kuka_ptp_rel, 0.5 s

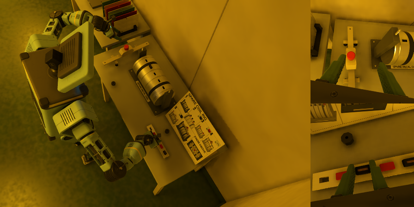R joints 33 72 -58 105 25 -35 -121, 449 -438 55, 64 0 -77, 0 -100 1, 29. L joints 67 60 -47 122 -123 80 41, 502 289 329, 63 -11 -77, -18 -98 0, 65. Torso joints 509. Base. Camera 3 -855 1826, 28 34 -90, 87 -48 9

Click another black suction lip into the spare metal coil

R: PTP_REL {A1 6.90, A2 -2.79, A3 1.97, A4 10.94, A5 3.66, A6 -16.44, A7 -0.41}
R: GRIP(0.0)
